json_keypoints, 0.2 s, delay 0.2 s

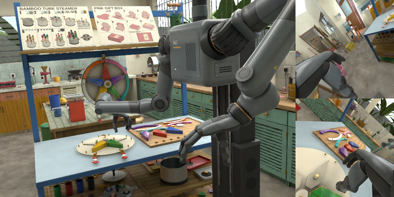R 244 -570 922, 0 0 -100, -99 -14 0, 58, tips 17 9 123, 27 84 124, 6 83 124, -13 40 67. L 300 367 1083, 18 -10 -98, -86 47 -20, 96, tips 17 13 122, 29 -106 123, 6 -107 125, -18 -107 121. Base. Camera 698 952 1381, -38 -91 -18, -92 40 -7
{"right": {"points": [243.9, -570.3, 1041.8, 283.0, -564.8, 922.0, 205.9, -576.0, 921.6], "thumb": [17.0, 9.1, 123.3], "index": [26.9, 83.7, 124.5], "middle": [5.6, 83.4, 124.0], "ring": [-13.1, 40.2, 66.7]}, "left": {"points": [278.6, 379.2, 1200.4, 249.9, 394.8, 1071.1, 349.5, 340.1, 1094.5], "thumb": [16.9, 12.6, 122.0], "index": [29.1, -106.0, 123.5], "middle": [5.6, -106.9, 124.6], "ring": [-18.0, -107.0, 121.0]}, "base": [0.0, 0.0, 0.000]}

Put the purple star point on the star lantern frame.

{"right": {"points": [157.0, -587.8, 1041.6, 196.0, -594.2, 921.7, 118.8, -581.3, 921.5], "thumb": [16.7, 9.1, 123.3], "index": [27.4, 84.3, 124.4], "middle": [5.6, 83.5, 124.0], "ring": [-13.3, 40.1, 65.9]}, "left": {"points": [278.8, 379.7, 1200.1, 250.1, 395.2, 1070.9, 349.7, 340.6, 1094.3]}}
